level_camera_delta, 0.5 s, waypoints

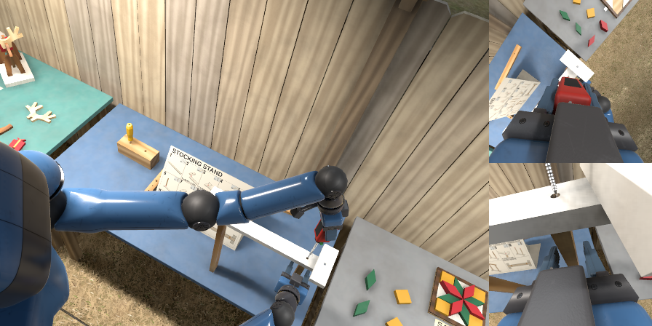R 366 1222 556, 41 42 81, 89 0 -45, 49. L 376 932 555, 29 96 2, 5 0 -100, 46. Base. Camera 1544, 12 77 63, 99 -15 0

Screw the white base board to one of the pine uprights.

R504504510500500501500 L499497500501500499490 B499501501
